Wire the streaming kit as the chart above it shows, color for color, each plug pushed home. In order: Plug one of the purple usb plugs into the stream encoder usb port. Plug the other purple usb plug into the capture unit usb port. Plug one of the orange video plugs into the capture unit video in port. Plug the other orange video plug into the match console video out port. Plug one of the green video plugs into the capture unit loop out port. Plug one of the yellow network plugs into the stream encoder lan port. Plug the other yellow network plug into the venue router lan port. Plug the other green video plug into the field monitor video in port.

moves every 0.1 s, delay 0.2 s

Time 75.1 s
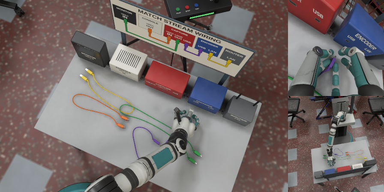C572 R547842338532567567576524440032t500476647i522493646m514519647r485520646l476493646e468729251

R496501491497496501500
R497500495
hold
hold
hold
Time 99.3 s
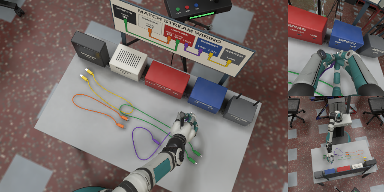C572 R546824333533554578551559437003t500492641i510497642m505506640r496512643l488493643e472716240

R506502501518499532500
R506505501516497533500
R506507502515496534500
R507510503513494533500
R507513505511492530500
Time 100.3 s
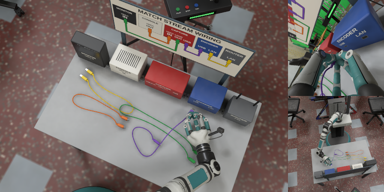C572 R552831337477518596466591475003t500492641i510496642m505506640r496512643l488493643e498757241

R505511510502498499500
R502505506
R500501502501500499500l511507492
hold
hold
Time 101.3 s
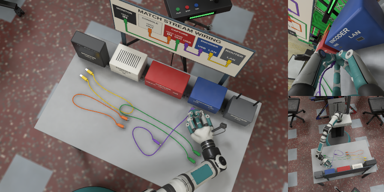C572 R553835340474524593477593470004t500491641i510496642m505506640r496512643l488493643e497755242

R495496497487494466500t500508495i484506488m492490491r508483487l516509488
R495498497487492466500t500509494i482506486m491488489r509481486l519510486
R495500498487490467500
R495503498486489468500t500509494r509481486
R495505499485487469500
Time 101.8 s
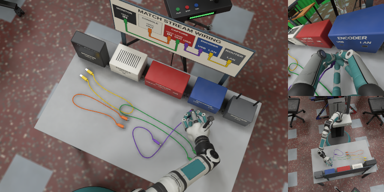C572 R551834338490555583536579451003t500492641i510496642m505506640r496512643l488493643e487736243

R495508499485485469500
R496511499485485471500
R497514499488488478500
R498515499491492485500
R498510499495496493500t500507495i485505489m492491492r507484488l515509488
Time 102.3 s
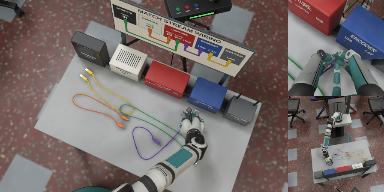C572 R549839337509575565581533452003t500492641i510496642m505506640r496512643l488493643e480730247

Rt500503498i490504493m495495495r504488492l511507492
R499499499500500500500
Ri489504493
Rm495494496
hold
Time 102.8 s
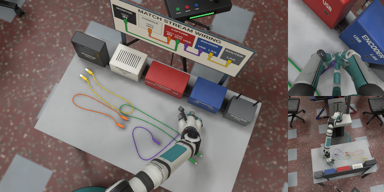C572 R549843337512578561586522455004t500492641i510496642m505506640r496512643l488493643e480730248

hold
Rt500503498i490504493m496496496r504488493l510507493
Rt500501499i493503495m497497498r502490495l508506495
Rt500501500i494503496m498498499r502492496l506505496
Rt500498501i497502498m500501501r500494497l503504498
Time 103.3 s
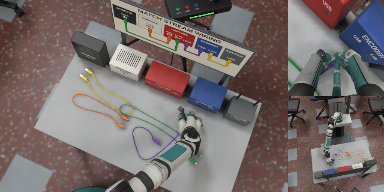C572 R549843337512578561586522454004t500491641i511496642m505506640r496513643l488493643e480730248

Rt500493504i504499502m504507504r496500501l497502501
Rt500489504i508498503m507510505r493504502l493501503
Rt500490504i508498503m507510505r493504503l493501503
Rm504506503r494503502l494501502
Rt500497501m502504502r495502502l495500502
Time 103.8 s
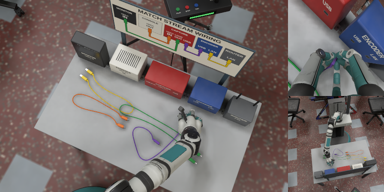C572 R549843337512578561586522454021t500481646i517494645m511514645r490517646l482493646e480730248

R500497499t500497500i504499500m502504500r497502500l496499500
R500495499t500497500i503499500m502503500r499502500l498499500
R499493499
R499493499500500499500
R498495498500499496500
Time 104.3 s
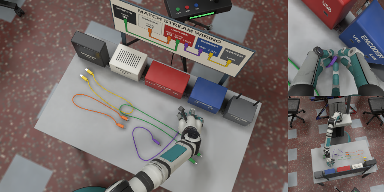C572 R549842337512578561586522455031t500477647i522493646m513519646r486519647l477493647e479729248

R497497496501498493500
R496498495501497491500
R497498495501497490500
R497498495501497490500
R498498495501497491500
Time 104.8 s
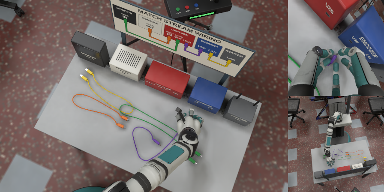C572 R548840335520576562590511458032t500476647i523493646m514520646r486520647l477493647e477726247

R498499497
R499500498500500498500
hold
hold
R498498499500504499500t500501500r500499500l501500500
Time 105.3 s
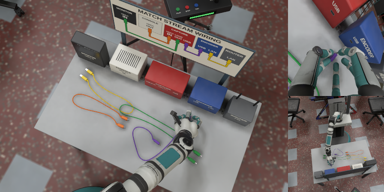C572 R548840334524573563592504460032t500476647i523493646m514520646r486520647l477493647e476724246

R496498499499508498500
R495498499499510498500
R495499499499509498500
R497502498499506499500
R498505499499502499500
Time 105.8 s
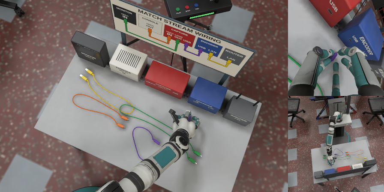C572 R547840334533573559587501450031t500477647i523493646m514520646r486519647l478493647e472722248

R499506499
R500505499t500502500i499500500m499499500r501499500l502501500
R500503499t500502499r502498499l502501499
R499502498t500506497i493503497m495493497r506493496l508503496
R499501497t500502500i498501500m499498500r502498500l502501500
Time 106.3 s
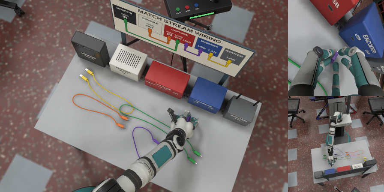C572 R547843334536574557585500447030t500478647i522493646m514519646r486518647l479493647e473723249

R499501497t500503501i497501501m498497501r502498501l502501501
R499501498i499500502m499498502r500499502l501500502
R499501498t500503501i497501501m498497501r502498501l503501501
Rt500502499i497501498m498497498r502497498l502501499
Rt500507496i490503494m494491494r506491494l509503495
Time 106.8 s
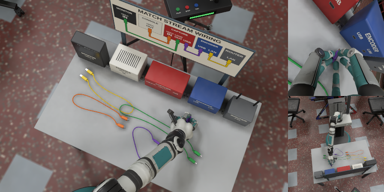C572 R546844333536574557585500447020t500482647i519494647m511515647r490515647l483494646e473723249

Rt500510495i486505492m491488492r508487492l513505492
Rt500513493i483506490m489486489r510484489l517507489
Rt500511494i485505491m490487490r509485489l517507489
Rr509485489
R500498499t500505497i493503496m495493495r505490494l510505494
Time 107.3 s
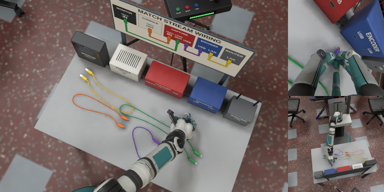C572 R546844333536574557585500447005t500490643i509497642m506508643r495510644l489495644e473723249

R500493499t500494503i508498505m504505504r496503503l494500503
R500487499t500498501i503499502m501502501r499499500l500502500
R499480499t500505498i493502497m495494496r505491495l509505495
R499476499t500513493i483506489m489486489r511484488l518507488
R499483499t500497502i504499502m503504502r498503502l496499502
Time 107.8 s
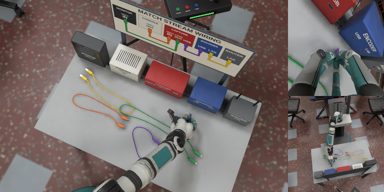C572 R546839333536574557585500447007t500488645i511496644m507509644r493509645l489496644e471721247

Ri505499503m503505503l495498503
Rt500496502i504499503m503504503r497504503l496499503
R500499500t500499501r499501501
hold
hold
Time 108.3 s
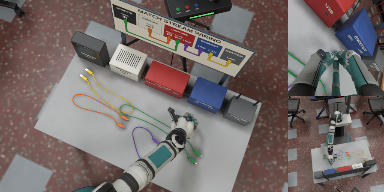C572 R546835333536574557585500447013t500485646i514495647m509512646r491512647l486495646e470719246

R501502500501501504500t500499500r500501500l499500500
R502504500502502508500t500496500i504499500m502503500r498503500l496499500
R503506500503502509500t500492500i507498500m504506500r496506500l493498500
R503506500503503509500t500492500i508498500m505507500r495506500l492497500
R503506500502503509500r496505500
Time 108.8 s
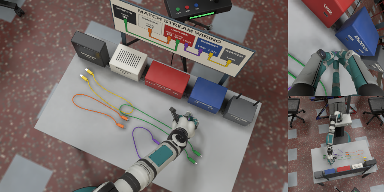C572 R547836333531575558584507446017t500483647i515495647m510513646r491513646l484495647e472721246

R503505500502502509500i503499500
R502503500
hold
hold
hold
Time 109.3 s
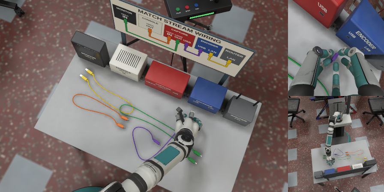C572 R548840334523577560580519444031t500476647i522493647m514519646r486519646l478493647e475724246

R499503500501506500500
R499508501501510501500
R499509500500507501500
R499506500500503500500t500502500i498500500m499499500r501499500l502501500
R499504498i498500499r501499499l502501499
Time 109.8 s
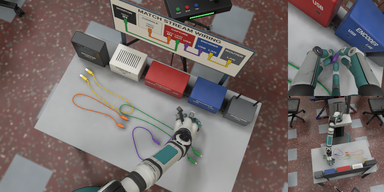C572 R548842334528577558575521437031t500476647i522493647m514519646r486519646l477493647e475725248

Rt500505498i493502497m496495497r504495497l507502497
R499501497t500502500i498501500m499498500r501498500l502501500
R499501497t500504500i497501501m498497501r501498501l503501501
R499501497t500503501r501499502
R498501497t500504501i496501501m498497501r498502501l504501501
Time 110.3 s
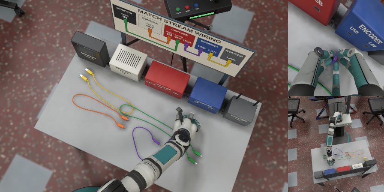C572 R548844333529576558574520436024t500480646i518494646m512516646r488517646l481494646e475725248

R498501497t500505500i495502500m497496500l505502500
Ri495502500m496495500l505502500
R499501498t500503498i495502497m497496497r503494498l505502497
Rt500506497i492503495m494492495r506490497l509503495
R499500499t500507496i491503494m494492494r507489495l510504494
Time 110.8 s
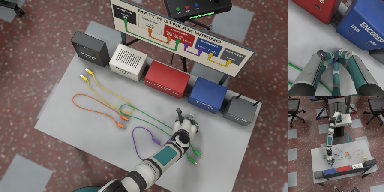C572 R548844333529576558574520436015t500487646i513496647m508511647r490517646l486495647e475725248

Rt500504498i494502497m496495497r504492497l507503496
Rt500504498i494502497m496495496r503492496l507504496
Rt500503498i496501498m497496497r502494497l505503497
Rt500503499
hold
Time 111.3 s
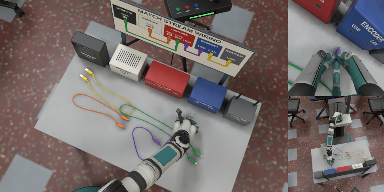C572 R548845332529576558574520436009t500489645i510497645m506509645r493513645l489495645e475725248

hold
Rt500502498i497501498m498497498r501494497l504503497
R500498500500499500500t500500499i501500500m500499500r500496499l501502499
R500498501500494500500t500495501i506498502m503504502r497500501l495500501
R500499502500490499500l496500501
R500500501500493499500r498500501l496501501
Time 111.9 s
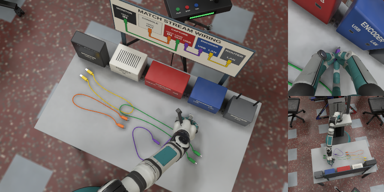C572 R548844333527577559576520439011t500487645i512496645m507510645r492514646l487494646e476725248

R499501500500497500500t500501501i499500501m500500501r499498501l498501501
R499501499t500503499i496501498m498497498r501496498l503502498
R499502499t500507496i490503494m494491494r505491494l509504495
Rt500507496i489504494m494491494r505491494l510505495
R500502499t500506497m495493496r505491495
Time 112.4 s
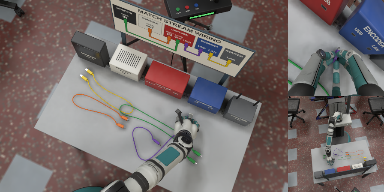C572 R548845333523576560580520444011t500487646i513496645m507510645r493513646l488494645e477727248

Rr503492496
Rt500503499i495502498m497496498r502494498l504503498
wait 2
R499500499t500502499i496502498m497497498r501494498
R499498500500499500500t500500499i499501500m499500500r499497499l501502500
R500497502500493500500t500494501i506499501m504506501r496502500l494500501
R501497504500488500500t500493501i508498501m505507501r495503500l493500501
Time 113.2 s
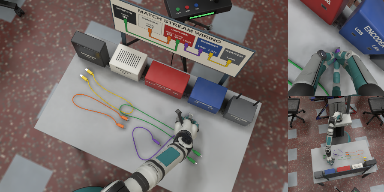C572 R547845333523576560580520444009t500487646i511496645m507509645r494513646l489494645e477727248

R501499503500491500500i507498501r495503500l493500500
R500501500r496503501l494500501
R499501499l495500501
Rr497502501
Rr496503502
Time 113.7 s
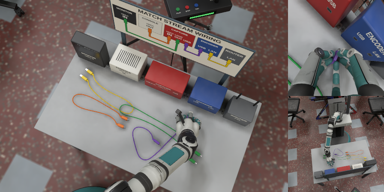C572 R548845335516576563587520454022t500480647i519494646m511516646r489515646l482494646e479729247

Rt500501500i499500500r498501501l497500501
Rt500503499i496501499m498497499r500499500l501501500
Rt500507497i490503496m494492496r504493497l507503497
R499502499t500511494i484505491m491487491r508488492l514505492
R499502498t500506497i491503495m495493496r505492496l508504496
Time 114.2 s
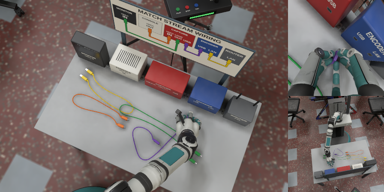C572 R548845335516576563587520454020t500482646i517494646m511515646r490515645l483494645e479729247

R499501498t500503499i495502497
R499502498t500499501i500501500m500501501r499497500l501502500
Ri499501500
Rt500501500m499500500r500497499
Rt500501500l501503499
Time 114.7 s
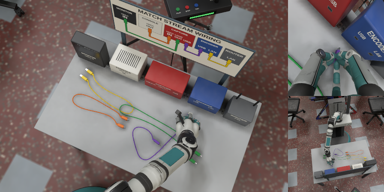C572 R548845334516576563587520454010t500487644i512496644m507510643r494513644l488494644e479729247

hold
R499503499r500496498l502503499
Ri497501499
hold
Rm499499500r500496499
hold
hold
Rt500502499
hold
R499502499
hold
R499501499
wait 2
R499500499
R499499499
R499498499
R499497499m498498499
R499496499
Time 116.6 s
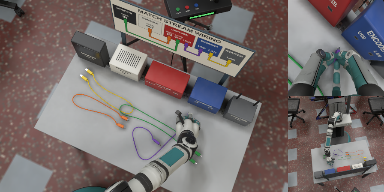C572 R547845334516576563586520454010t500487644i511496644m507509644r494513645l488494644e479729247

R499496499
R499496499
R500496499
R500495499r501495498
R500495499
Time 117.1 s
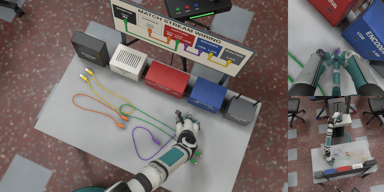C572 R547844334516576563586520454010t500487644i511496644m507509644r494513645l488494644e478728247

hold
hold
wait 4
R499498500
hold
hold
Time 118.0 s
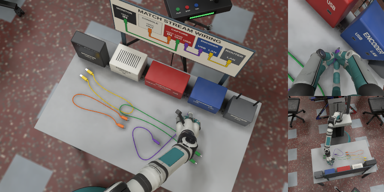C572 R547843334516576563586520454010t500487644i511496644m507509644r494512645l488494644e478727247

hold
R500489499505505509500
R501480498510510519500
R503479497513513526500
R504484498514513529500
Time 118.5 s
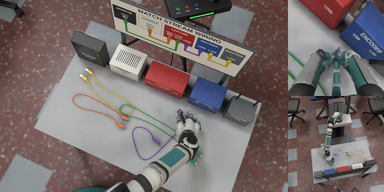C572 R547838334510574567579534450010t500487644i511496644m507509644r494512645l488494644e479726245

R504488499513513531500
R503491499512512532500
R503493499511510533500
R504496499510508533500
R504499500509506534500
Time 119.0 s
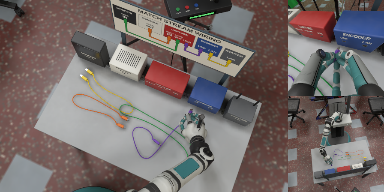C572 R549832334487555583528582450010t500487644i511496644m507509644r494512645l488494644e487733241

R504501500508504534500
R504503501507502533500
R504505502506501531500
R504507504506499526500
R504507505505497519500
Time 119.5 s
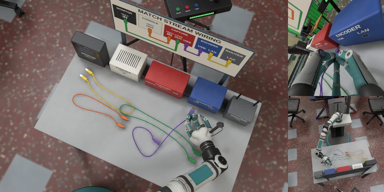C572 R551833335468532589477589460010t500487644i511496644m507509644r494512645l488494644e497754240

R504508506504497511500
R503507507503499504500
R500504505502500501500
R499500502
hold
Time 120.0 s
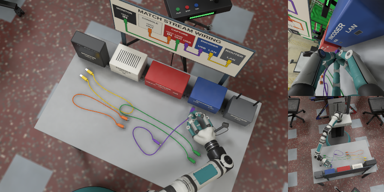C572 R553836339459520589462585464010t500487644i511496644m507509644r494512645l488494644e500773242

hold
hold
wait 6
R497498500500504500500
R496498500500507500500
R496499499500505500500
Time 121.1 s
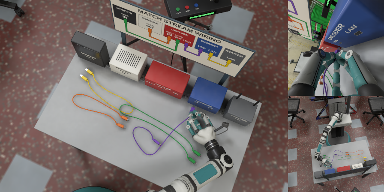C572 R553836339461519590461585465010t500487644i511496644m507509644r494512645l488494644e500771242

R497500499500502500500
hold
hold
hold
R498499500 B500499500
R496499501 B500497500
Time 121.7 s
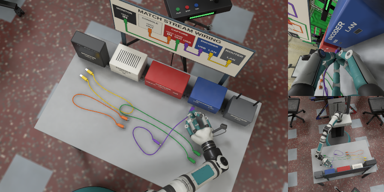C572 R552836339466519592459585467010t500487644i511496644m507509644r494512645l488494644e499766242

R493499502 B500494500
R491498503 B500491500
R489498504 B500489500
R488498504 B500488500
R487499505 B501486500
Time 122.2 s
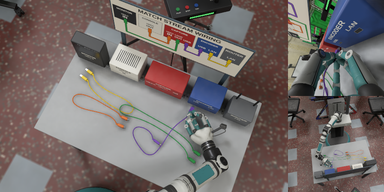C572 R552836339466519592459585467010t500487644i511496644m507509644r494512645l488494644e501764241

R486499505 B501485500
R485499506 B500484500
R484499506 B500485499
R484499505 B500485499
R486499505 B500485500
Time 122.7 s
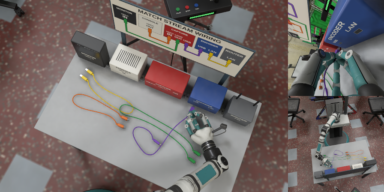C572 R552837339466519592459585467010t500487644i511496644m507509644r494512645l488494644e506759241

R487499506 B500486500
R488498505 B501487500
R488498504 B501489500
R490499503 B500491500
R493499502 B500493500
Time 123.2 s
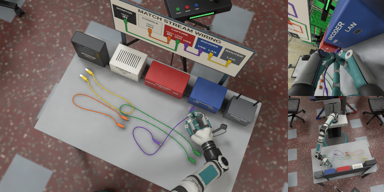C572 R552836339466519592459585467010t500487644i511496644m507509644r494512645l488494644e510755240

R495498501 B500496500
hold
hold
hold
R499499499
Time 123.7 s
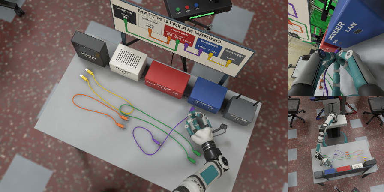C572 R552836339466519592459585467010t500487644i511496644m507509644r494512645l488494644e511754240

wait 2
R504500502500494501500
R508501505500490503500
R507502505500492503500
R503500504500497502500
R501498503
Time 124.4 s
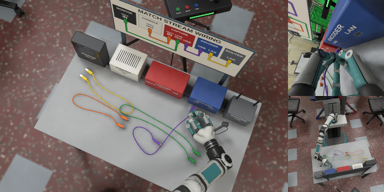C572 R554837340457519588460584463010t500487644i511496644m507509644r494512645l488494644e513764240

R501498503
R501499503
R501499503
R500499503
R500499503500501501500
